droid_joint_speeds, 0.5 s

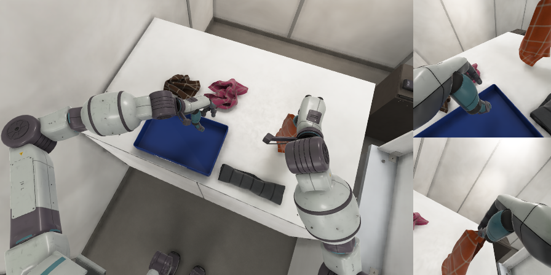R joints 90 38 -37 112 29 -86 42, 839 -184 1150, 41 0 -91, 91 0 41, 0, tips 19 49 152, 26 62 154, 9 56 79. L joints 110 55 -82 110 68 -54 55, 760 134 963, -6 -32 -95, -98 18 1, 38, tips 22 -18 153, 21 -98 154, 9 -54 93. Torso joints 405. Base. Camera 404 -83 1847, 30 20 -93, 45 -89 -4

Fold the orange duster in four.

[0.00, 0.01, 0.01, 0.01, 0.00, 0.01, 0.00, 1.00, 0.000, 0.000, 0.000, 0.000, 0.000, 0.000, 0.000, 0.000, 0.000, 0.00, 0.00, 0.00, 0.00, -0.01, 0.00, 0.02, 0.68, 0.000, 0.000, 0.000, 0.000, 0.000, 0.000, 0.000, 0.000, 0.000, 0.000, 0.000, 0.000, 0.000]
